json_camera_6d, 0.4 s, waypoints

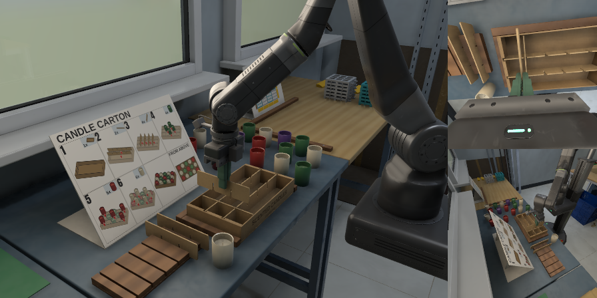R 1 88 1026, -1 91 41, 58 -33 75, 2. Base. Camera 625, 1 -91 -41
{"arm": {"position": [0.001, 0.088, 1.026], "rotation": [-0.818, -0.243, 0.521, 0.575, -0.332, 0.747], "gripper": 0.002}, "base": [0.000, 0.000, 0.000]}

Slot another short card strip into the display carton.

{"arm": {"position": [0.047, 0.070, 1.072], "rotation": [-0.818, -0.244, 0.521, 0.576, -0.336, 0.745], "gripper": 0.000}, "base": [0.000, 0.000, 0.000]}
